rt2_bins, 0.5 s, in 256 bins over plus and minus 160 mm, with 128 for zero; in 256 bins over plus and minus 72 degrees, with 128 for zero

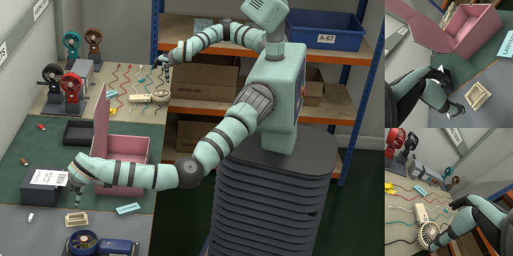R 530 -208 173, 17 -12 -98, 82 -53 21, 81, tips 13 -10 103, 18 89 104, 3 90 105. L 510 558 104, 18 12 -98, -55 84 0, 59, tips 13 -4 105, 18 -75 106, 4 -76 105. Base. Camera -149 1654 1162, 23 -81 -53, -95 -31 7

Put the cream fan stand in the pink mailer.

0 128 128 128 128 128 128 0 128 128 128 128 128 128 128 128 128 127 126 73 128 128 127 67 128 128 128 128 128 128 128 128 128 128 128 128
